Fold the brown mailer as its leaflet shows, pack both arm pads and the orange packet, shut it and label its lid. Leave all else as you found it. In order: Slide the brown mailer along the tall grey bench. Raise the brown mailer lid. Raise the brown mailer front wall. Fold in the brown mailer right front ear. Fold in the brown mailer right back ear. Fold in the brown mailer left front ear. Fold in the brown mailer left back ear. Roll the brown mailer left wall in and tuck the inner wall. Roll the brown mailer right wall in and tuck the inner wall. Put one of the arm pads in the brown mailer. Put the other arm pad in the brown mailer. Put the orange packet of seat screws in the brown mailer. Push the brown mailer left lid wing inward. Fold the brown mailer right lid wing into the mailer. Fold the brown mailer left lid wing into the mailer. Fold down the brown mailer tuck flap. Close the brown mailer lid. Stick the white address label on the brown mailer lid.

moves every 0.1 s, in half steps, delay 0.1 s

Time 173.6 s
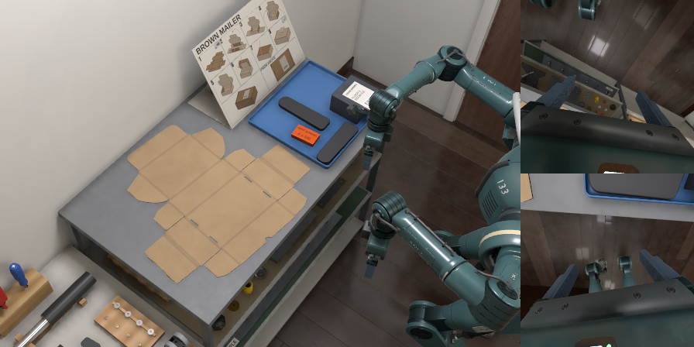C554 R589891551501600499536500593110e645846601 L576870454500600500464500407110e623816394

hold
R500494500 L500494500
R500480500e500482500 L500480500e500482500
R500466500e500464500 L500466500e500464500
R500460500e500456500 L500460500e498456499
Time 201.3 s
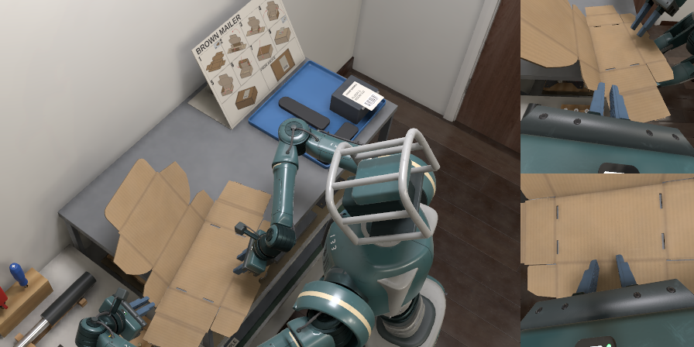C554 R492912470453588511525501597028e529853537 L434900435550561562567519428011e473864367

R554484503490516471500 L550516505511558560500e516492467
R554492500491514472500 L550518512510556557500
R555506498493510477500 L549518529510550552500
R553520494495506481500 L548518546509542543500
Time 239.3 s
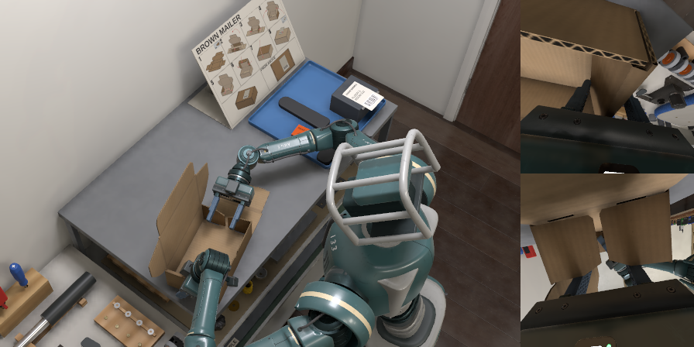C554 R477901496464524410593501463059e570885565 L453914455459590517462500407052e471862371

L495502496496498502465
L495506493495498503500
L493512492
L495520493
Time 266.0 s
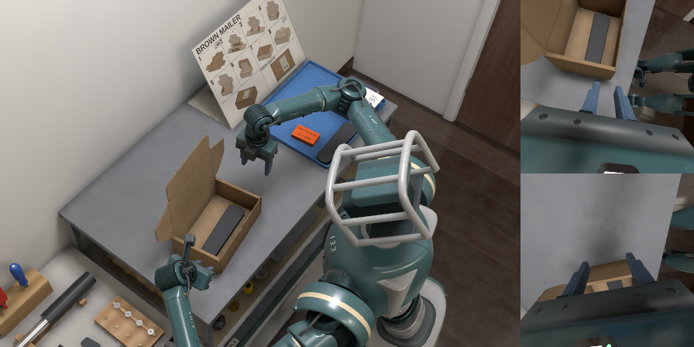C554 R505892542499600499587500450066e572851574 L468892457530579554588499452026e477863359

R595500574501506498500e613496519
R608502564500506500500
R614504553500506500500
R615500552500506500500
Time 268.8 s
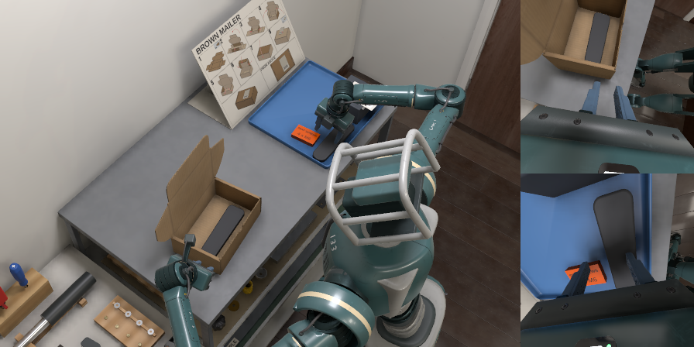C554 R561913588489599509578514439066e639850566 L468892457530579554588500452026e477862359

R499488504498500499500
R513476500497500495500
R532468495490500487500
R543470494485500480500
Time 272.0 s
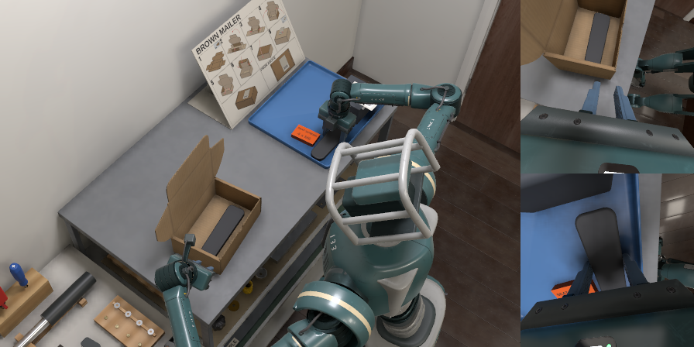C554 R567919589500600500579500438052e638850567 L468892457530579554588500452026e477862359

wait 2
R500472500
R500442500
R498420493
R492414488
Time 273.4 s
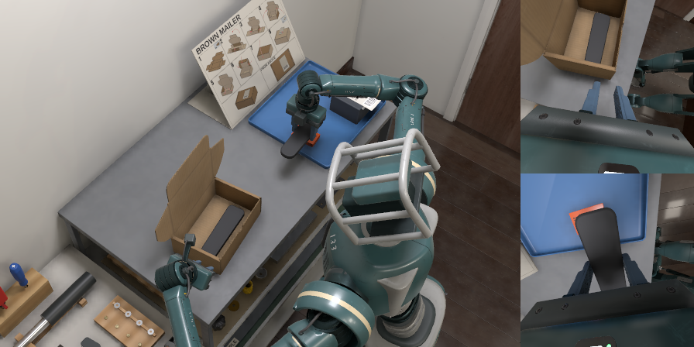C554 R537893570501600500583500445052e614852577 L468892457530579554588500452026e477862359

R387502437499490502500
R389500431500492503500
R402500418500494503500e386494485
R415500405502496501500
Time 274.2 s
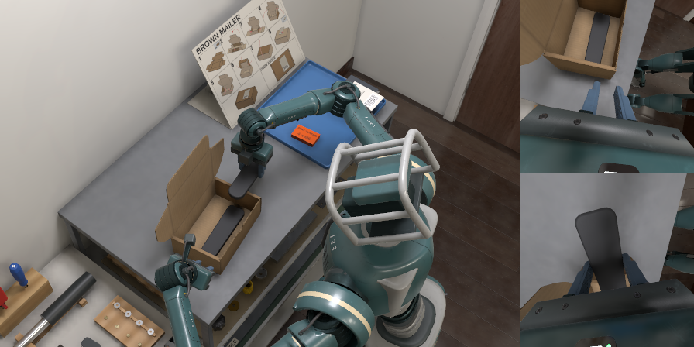C554 R498894534501600500588499452052e565852571 L468892457530579554588499452026e477863359

R441506398
R443506402
R444508403
R448506409
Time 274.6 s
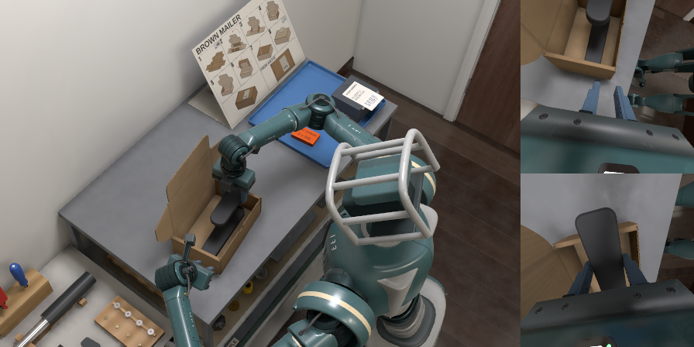C554 R486895513501600500588499452052e547852560 L468892457530579554588500452026e477863359

R467504442
R489500478
hold
hold
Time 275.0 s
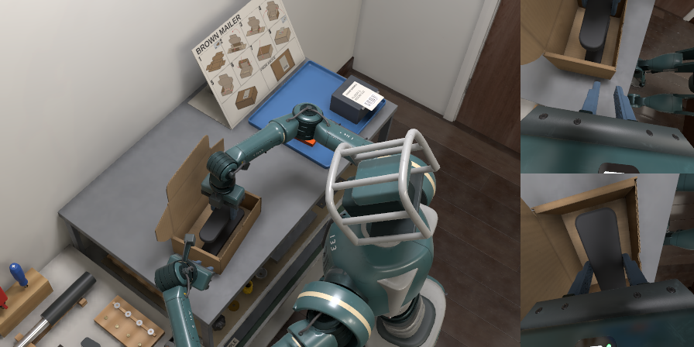C554 R481896503500600500588500452052e538852550 L468892457530579554588500452026e477863359

R500500500
hold
R500514500
R500540500
R500560503
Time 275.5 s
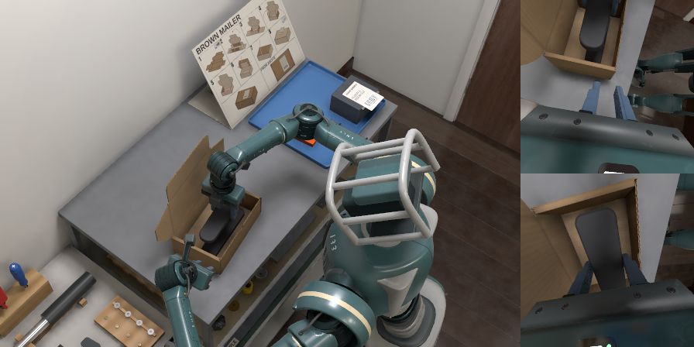C554 R481897503500600500588500452052e538853550 L468892457530579554588500452026e477863359

R500568503
R502558501
R502544501
R500530500
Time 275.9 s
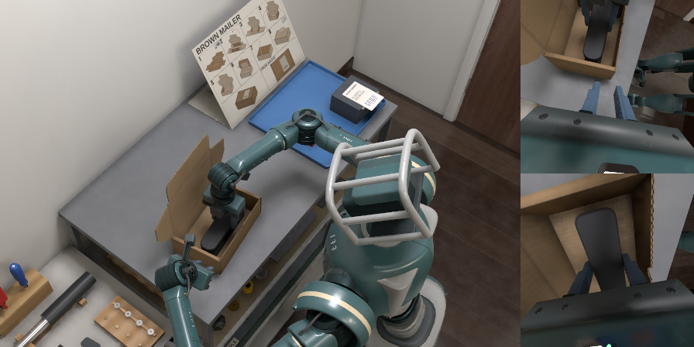C554 R481910503500600500588500452052e539859551 L468892457530579554588499452026e477863359

R499524502
R500516500
hold
hold
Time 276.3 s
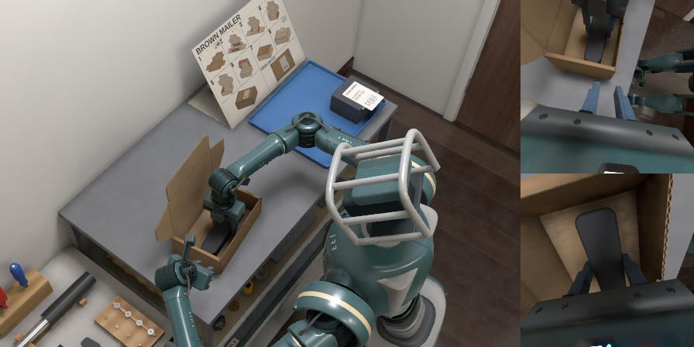C554 R481915503500600500588500452052e539862551 L468892457530579554588500452026e477863359

R500500500
hold
hold
hold
R500500500500500500514
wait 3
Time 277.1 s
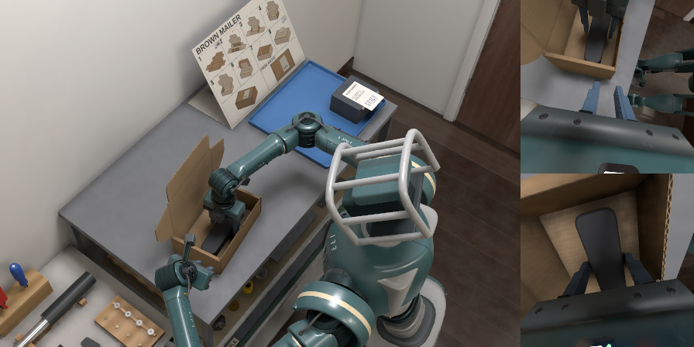C554 R481915503500600500588500452066e539862551 L468892457530579554588499452026e477863359

R500488500
R500456500
R504424501
R511404506
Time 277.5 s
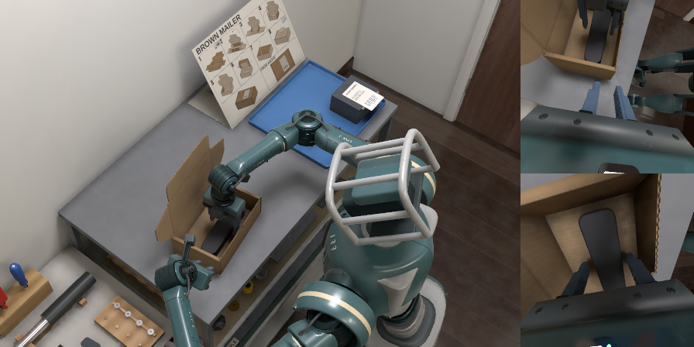C554 R481909503500600500588500452066e539860551 L468892457530579554588499452026e477863359

R522408520500504500500
R538434549500508500500
R551464580500514500500
R559484602500520500500
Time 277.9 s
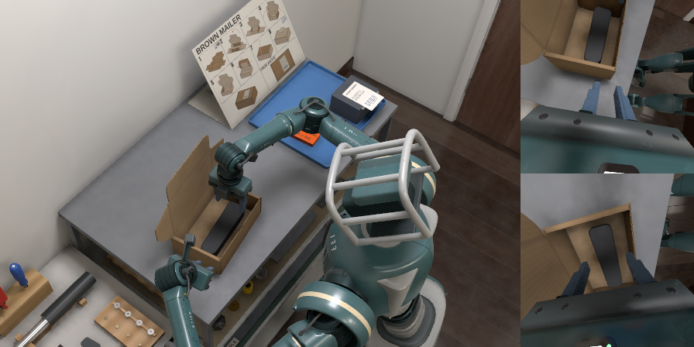C554 R486893510500600500586500449066e542851555 L468892457530579554588499452026e477863359

R566498612500522500500
R567502614498522499500
R569502615500524497500
R569502615501526498500
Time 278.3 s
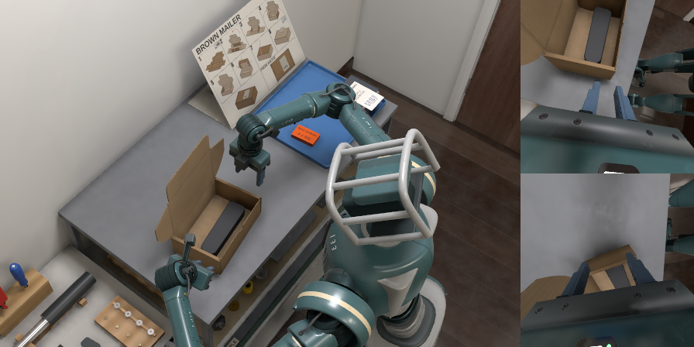C554 R500892534499600500577500436066e561852569 L468892457530579554588499452026e477863359

R568502609500534500500
R572500602500548500500
R576500597500564500500
R578502591501576498500
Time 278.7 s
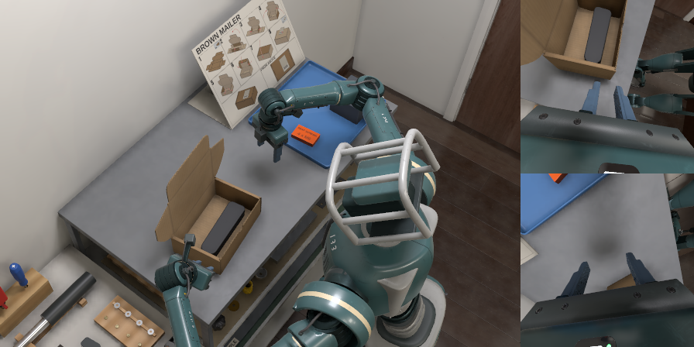C554 R515892556499600500555500416066e583853577 L468892457530579554588499452026e477863359

R579502587500584500500
R579502587500588500500
R579504584500586500500
R574508583500582500500
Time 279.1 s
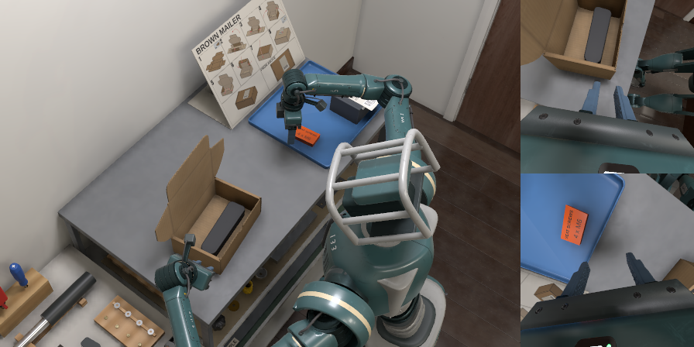C554 R531893575500600500497500400066e603853578 L468892457530579554588499452026e477863359

R563518574500572500500
R546540561500558500500
R530548542501540498500
R514530521
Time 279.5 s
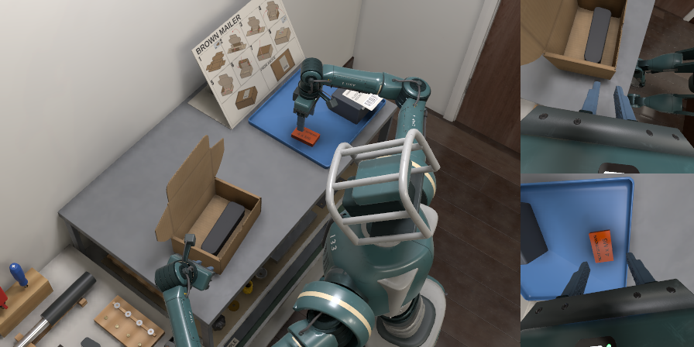C554 R543898589500600500451500413066e616853576 L468892457530579554588500452026e477863359

R503508505500504500500
R500500500500500500500
hold
R498510499500500500497
R498534496
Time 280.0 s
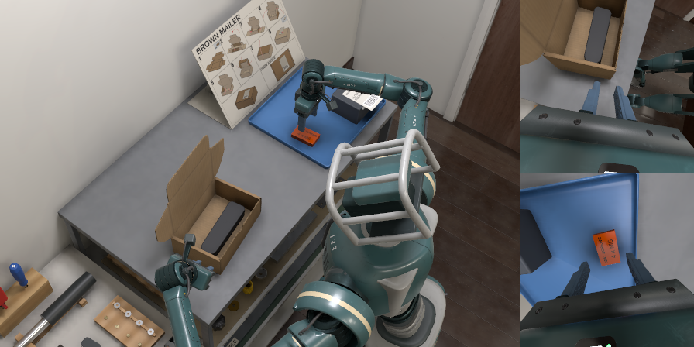C554 R544901591500600500446500416066e618854576 L468892457530579554588500452026e477863359

R499554494
R503556497
R501548498
R500542500
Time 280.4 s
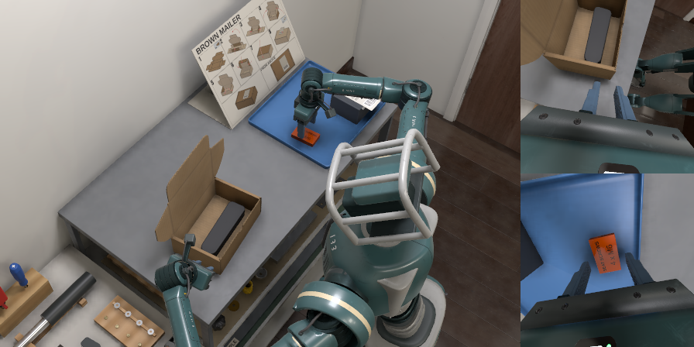C554 R544910590500600500446500416063e618855575 L468892457530579554588500452026e477863359

R500536500
R500528500
R500520500
R500510500
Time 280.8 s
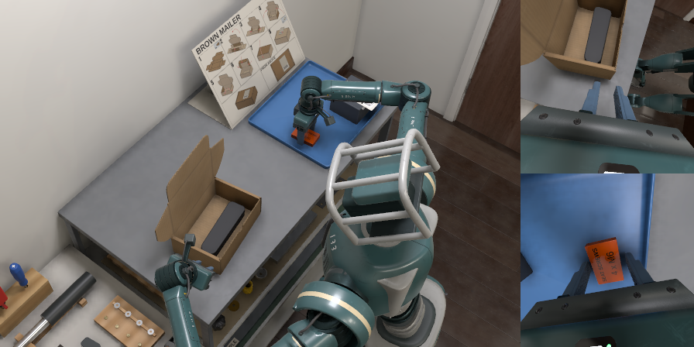C554 R544917590500600500446500416063e618856575 L468892457530579554588500452026e477863359

hold
hold
R500500500500500500495
hold
hold
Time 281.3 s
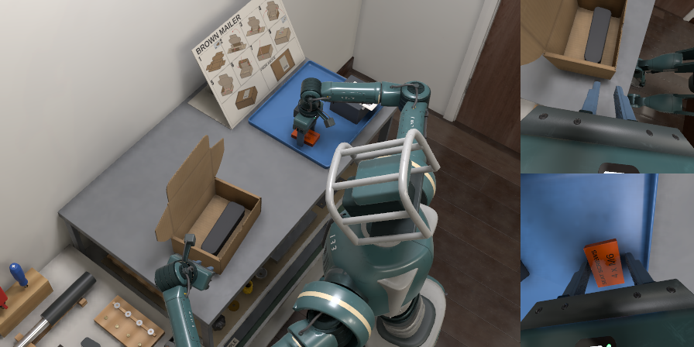C554 R544919590500600500446500416062e618857575 L468892457530579554588499452026e477863359

R500500500500500500495
hold
R500500500500500500495
hold
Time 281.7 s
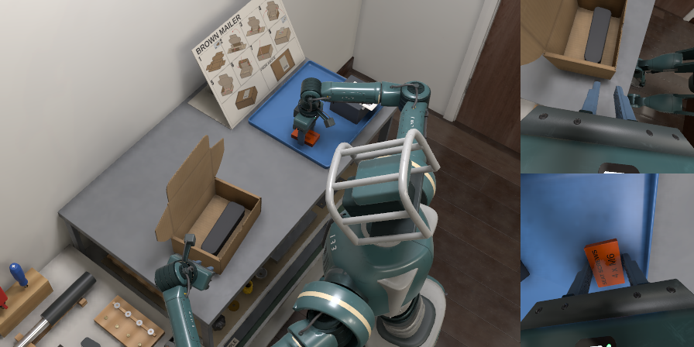C554 R544919590500600500446500416053e618857575 L468892457530579554588499452026e477863359

R500500500500500500495
hold
R500500500500500500495
R500500500500500500504
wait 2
R500470500
R498440499
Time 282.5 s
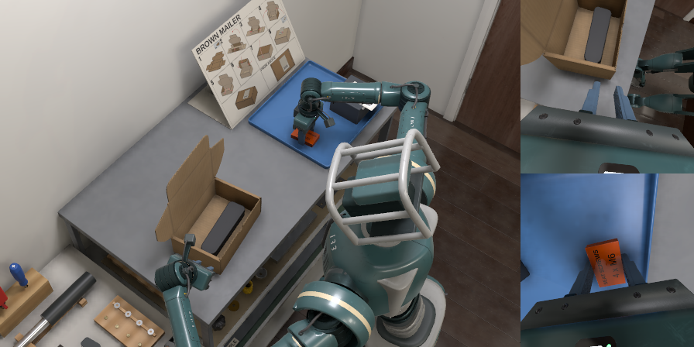C554 R544918590500600500446500416049e618857575 L468892457530579554588499452026e477863359

R497418495500496500500e499482502
R493414487500490500500e493480505
R482418475500478500500
R470430460501462498500
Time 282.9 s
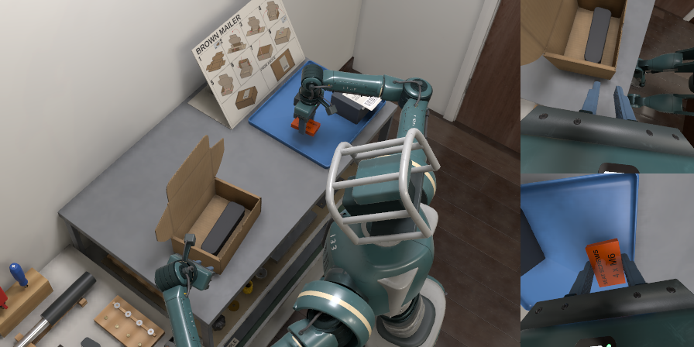C554 R543902588499600500450500413049e618853576 L468892457530579554588500452026e477862359

R452456448501442498500
R439480438498426499500
R433494433498418499500
R430498431500414500500
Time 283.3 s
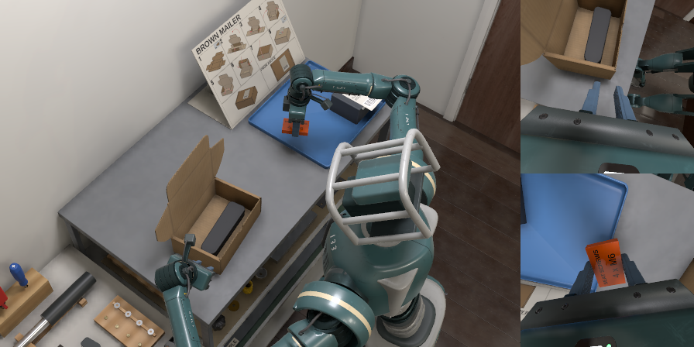C554 R533894577500600500493500400049e608853577 L468892457530579554588499452026e477862359

R430500431500414500500
R430502431500414500500e423496500
R431502429500418500500
R430500425500424500500
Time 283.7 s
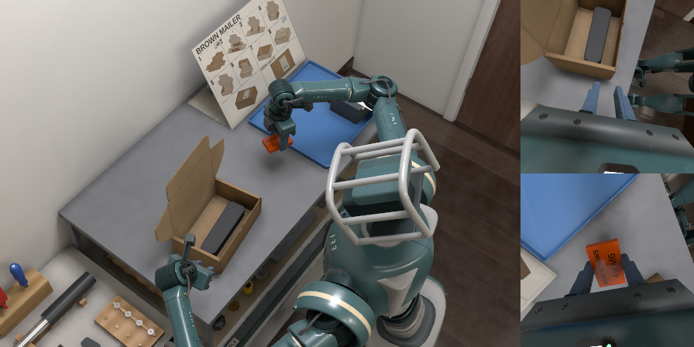C554 R518894562500600500552500415049e592853578 L468892457530579554588499452026e477862359

R430500415500440500500
R431500403500454500500
R432500393499468502500
R433502389499478502500
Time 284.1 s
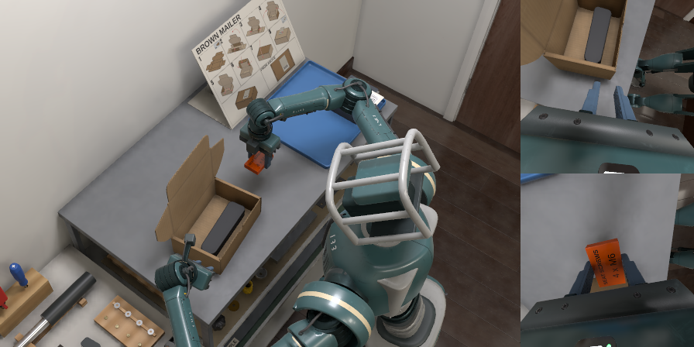C554 R504894543501600500582500443049e574853575 L468892457530579554588500452026e477863359

R434504390500484500500
R437506390500488500500
R441506395
R442506399
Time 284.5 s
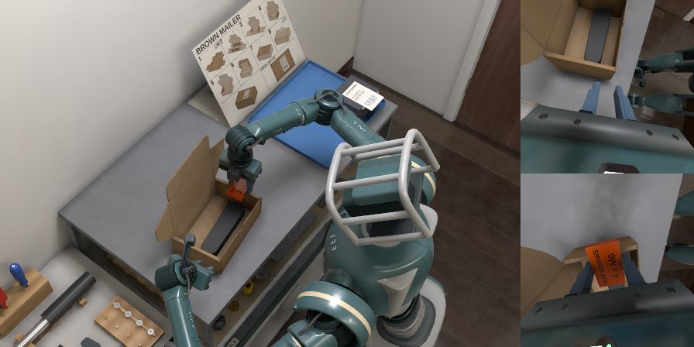C554 R491895521501600500588499452049e553853564 L468892457530579554588499452026e477863359

R441506401
R446508408
R468506441
R489502478
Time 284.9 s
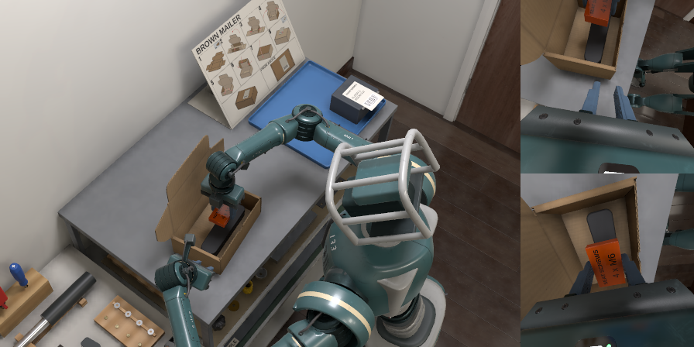C554 R479896501501600500588499452049e537853550 L468892457530579554588499452026e477863359

hold
hold
hold
hold
R500530500
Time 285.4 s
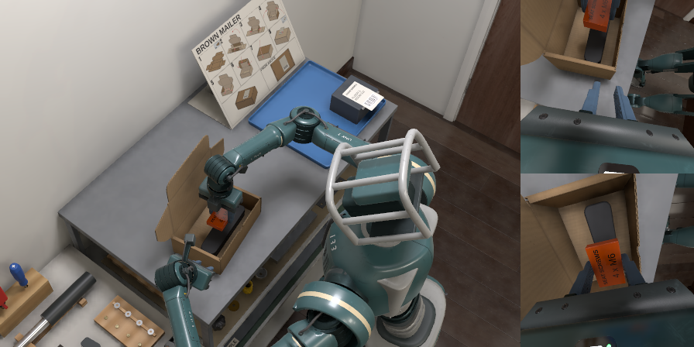C554 R479896500500600500588500452049e536853548 L468892457530579554588500452026e477863359

R499560502
R500568503
R502552501
R501536498
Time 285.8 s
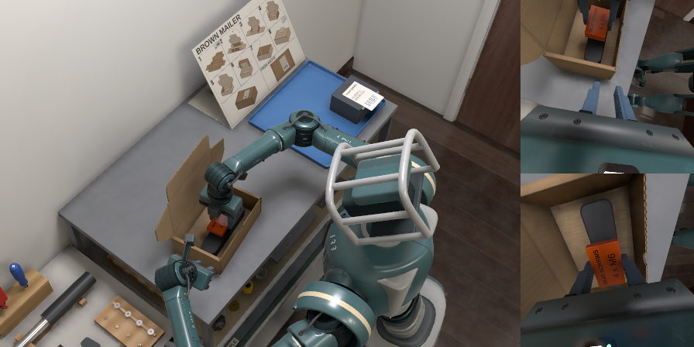C554 R479906500501600500588499452049e536858548 L468892457530579554588499452026e477863359

R500526500
hold
hold
R500504500502500501525 L464474499522494489474
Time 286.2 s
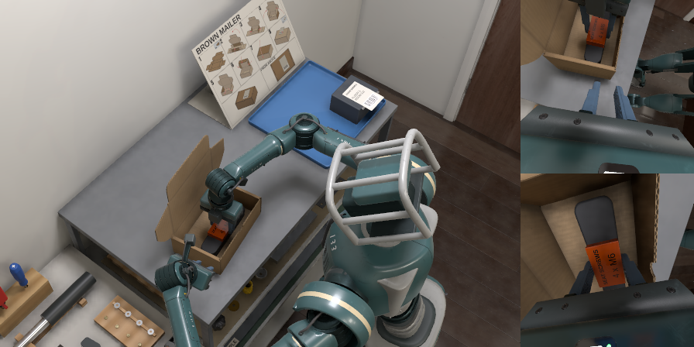C554 R479911500500600500588500452049e537860548 L468892457530579554588500452026e477863359

R500504503 L427450498542490480500
R507510516500500500500 L408440500550488476500
R516518531 L409446511543490478500
R520524539 L409458527534492484500
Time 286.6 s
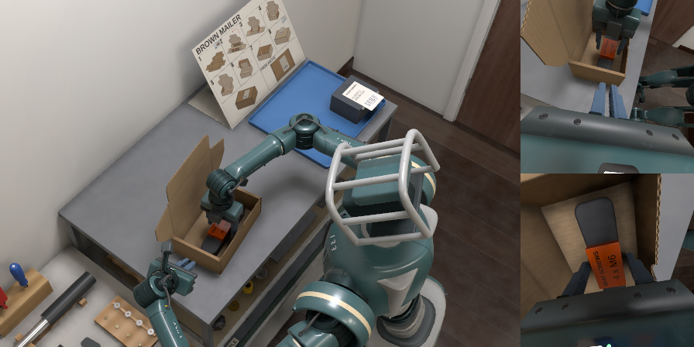C554 R480912501500600501588500452070e537861549 L456884457534560572590500457004e479864357

R519522536 L407472538524496489500
R518520532 L407478545520500491500
R514522527 L414480549516500493500
R509522515 L448486555511498496500
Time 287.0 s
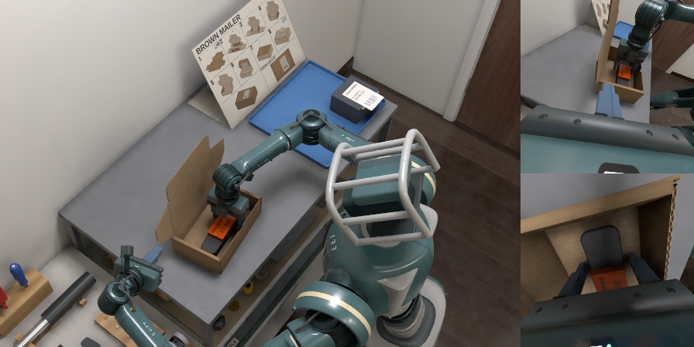C554 R484917509500600500588500452074e543863555 L437877464537540584591500459000e472869370

R503520505 L487494561507498498500
R500516500 L522500562
R499522502 L540504556e499506507
R500524500 L549504529500500500500e506504479
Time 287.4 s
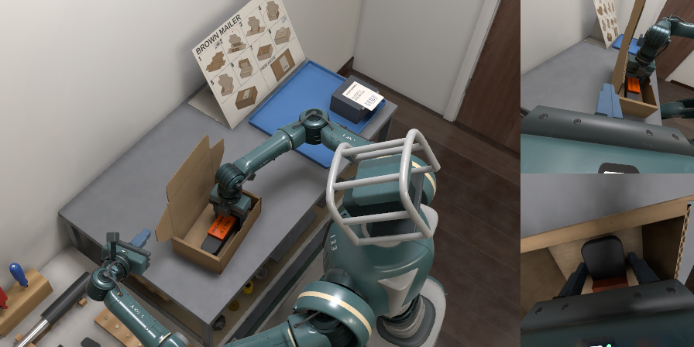C554 R485919511500600500588500452074e544864556 L432875475538534586592500460000e469870382

L550504499
L550504486
L553502489
L553500502
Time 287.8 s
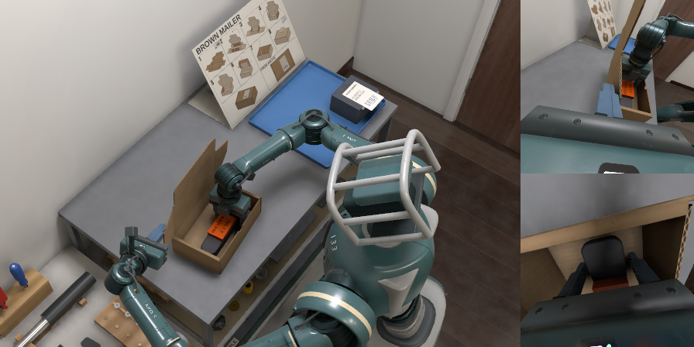C554 R485919511501600500588499452074e544865556 L443876478537534586592500460000e471871376

L554498516501500498500
L550498530501496498500
L544496541501492498500
L530498545500482500500
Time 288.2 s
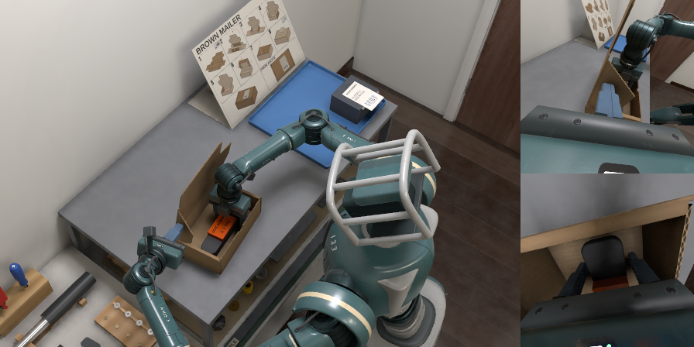C554 R485919511501600500588499452074e544865556 L453876480536535587593500462000e473872371

L516498547500472500500
L503500544501466498500
L499500536503470500500
L498500512500492500500
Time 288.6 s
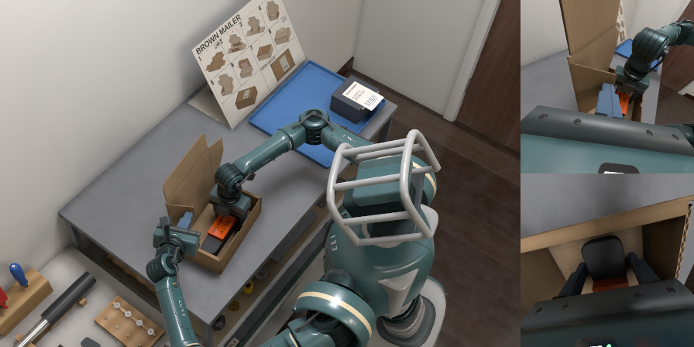C554 R485919511501600500588499452074e544865556 L457876489519535592598500480000e473870370

L497500487500516500500
L496502473500528500500
L494504469500530500500
L484504466500524500500
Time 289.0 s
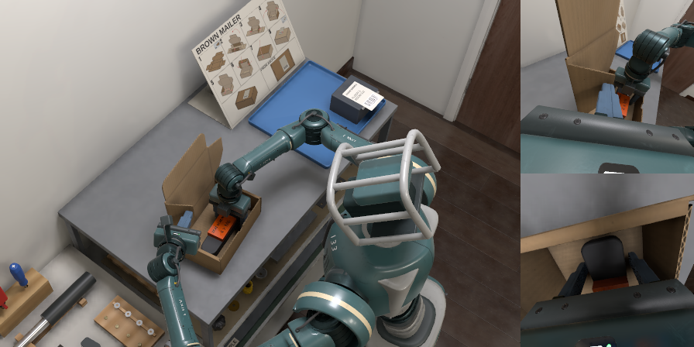C554 R485919511500600500588499452074e544865556 L457876487523534591597500475000e473871370

L472502462500518500500
L463502457498512499500
L460502457498508499500
L471502472
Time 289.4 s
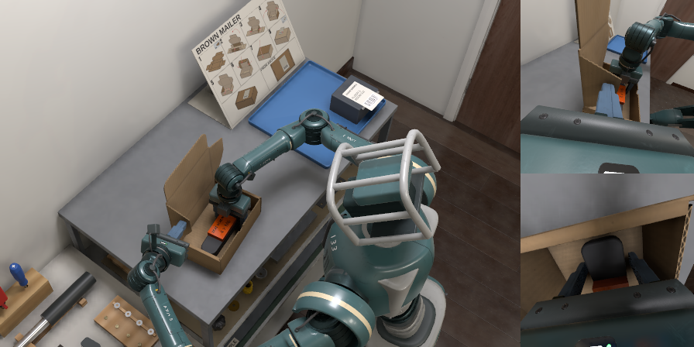C554 R485919511500600500588499452074e544865556 L453876479536534587592500462000e473872371

hold
L496502502500500500500
hold
hold
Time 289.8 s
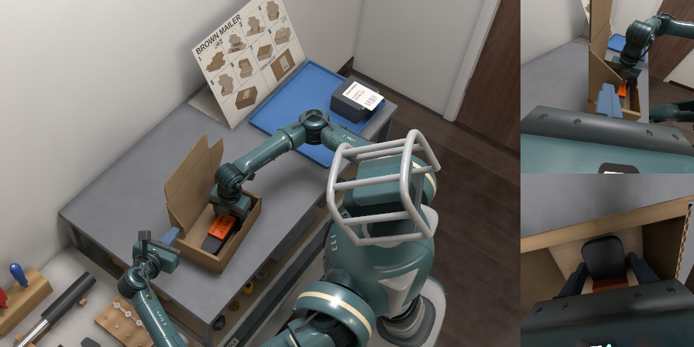C554 R485919511500600500588499452074e544865556 L449876475538534586592500460000e473872370

hold
hold
hold
L496504502
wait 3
R500490500502500501495 L521512484487504507522
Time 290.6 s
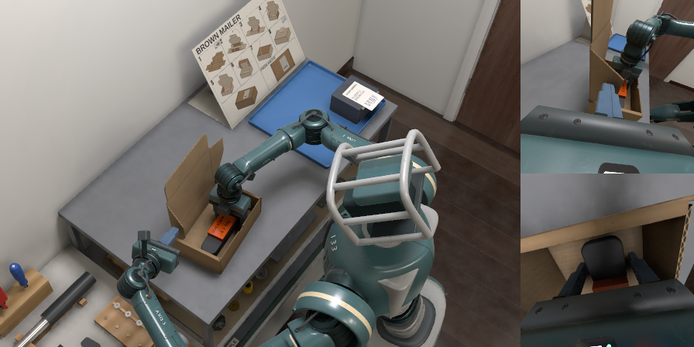C554 R485919511500600500588499452074e544865556 L449876476537534586592500460000e473872371

R500456500 L545522464474508513500e508466465
R500422500 L555522452466508516500
R500414500 L555522454466508516500
R502418504496502502500 L553528466469508516500
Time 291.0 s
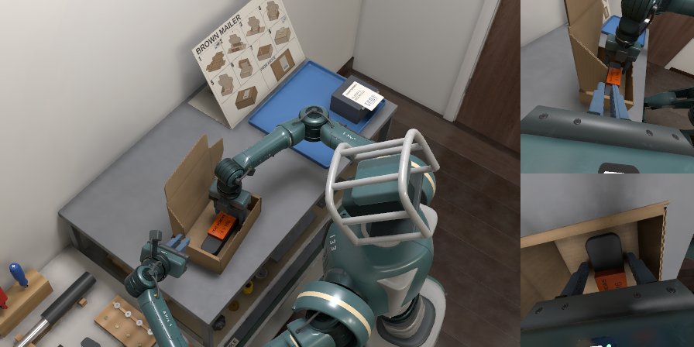C554 R485911511500600500588500452069e544860556 L456879470538550578590501456016e475867365

R508424512489502507500 L550530479472506513500
R520436532476506517500 L551530495476504511500
R532448549461508525500 L549532509478502511500
R541458564451510532500 L548536521480502512500
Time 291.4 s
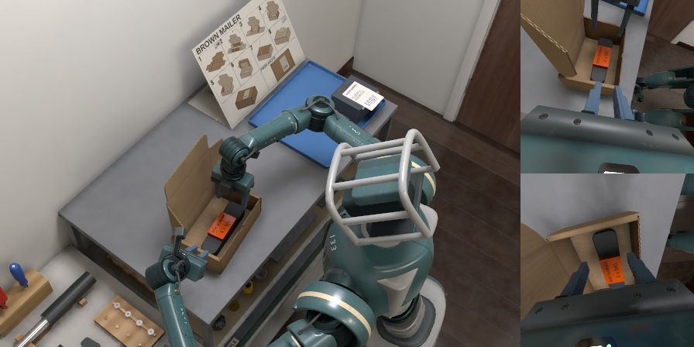C554 R486895514494600492587501450069e549855562 L467885465535568564588500453022e476863362

R539458570447510537500 L545536521481500511500
R532464575444510537500 L540536520482500509500
R524466581443510539500 L536534519485500509500
R515472587443512539500 L528534520491500505500
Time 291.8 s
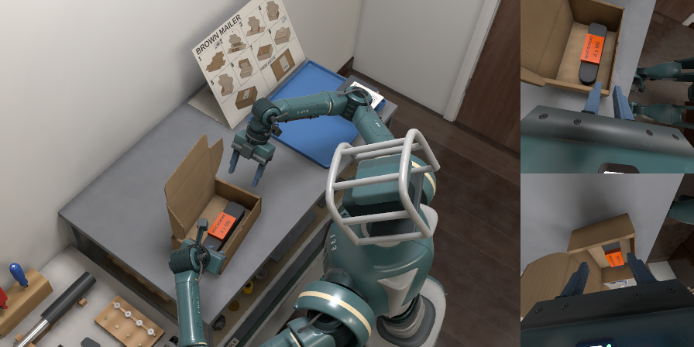C554 R494886528468585458582503443069e579862575 L476893469529579554588500452022e473863367

R507472590444512537500 L518532519
R492476589450510534500 L513532519
R475478582458508530500e514522496 L511532519
R446486567472506519500 L511532519
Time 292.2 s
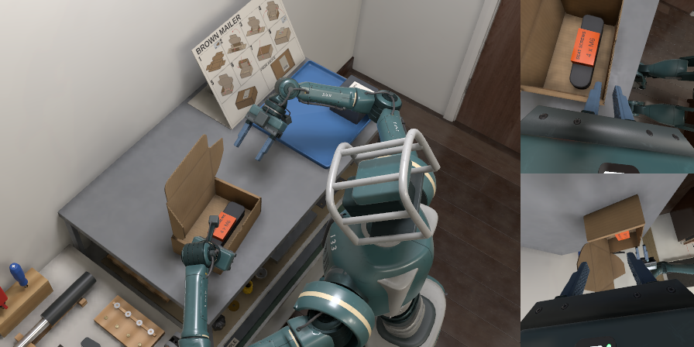C554 R496880546445552434577500436069e599868577 L481899473527582551588500452022e471865372

R419492553487502510500 L509530518
R404494543495500503500 L506520512
R404496536496502502500
R417496517
